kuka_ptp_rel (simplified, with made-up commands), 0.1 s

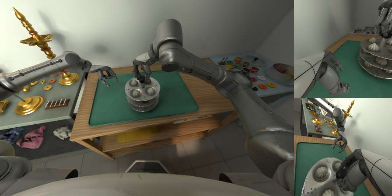R joints 67 34 -46 129 62 -90 45, 524 35 213, -1 0 -100, 62 78 -1, 25, tips 15 29 133, 26 70 135, 7 70 135, -12 47 60. L joints 50 72 -48 109 107 -50 11, 604 237 107, -30 -41 -86, -81 59 0, 28, tips 14 -20 134, 16 -81 135, 7 -47 80, -11 -43 71. Torso joints 643. Camera 132 3 537, 63 1 -77, 2 -100 0

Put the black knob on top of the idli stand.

R: PTP_REL {A1 3.42, A2 0.08, A3 -4.26, A4 0.46, A5 -1.87, A6 -3.79, A7 12.71}
R: GRIP(9.7)
